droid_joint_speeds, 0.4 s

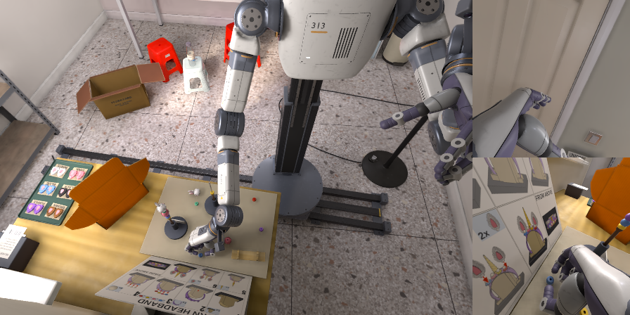R joints 23 14 -15 55 -25 -64 118, 609 -389 26, 37 0 -93, 0 -100 0, 12, tips 18 28 106, 17 66 107, 6 44 74, -10 41 66, -21 39 59. L joints 59 16 -22 122 30 -88 84, 571 42 678, 42 -78 -46, -91 -34 -25, 96, tips 15 12 123, 21 -106 124, 4 -106 125, -13 -107 122, -28 -104 102. Torso joints 897. Base. Camera 833 -199 1032, -54 -8 -84, -7 100 -5

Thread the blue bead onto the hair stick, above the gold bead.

[0.02, 0.00, 0.00, -0.11, -0.02, 0.08, 0.03, 0.87, 0.000, 0.000, 0.000, 0.000, 0.000, 0.000, 0.000, 0.000, 0.000, 0.000, 0.000, 0.000, 0.000, 0.000, 0.000, 0.00, 0.00, 0.00, 0.00, 0.00, 0.00, 0.00, 0.00, 0.000, 0.000, 0.000, 0.000, 0.000, 0.000, 0.000, 0.000, 0.000, 0.000, 0.000, 0.000, 0.000, 0.000, 0.000, 0.000, 0.000, 0.000, 0.000]
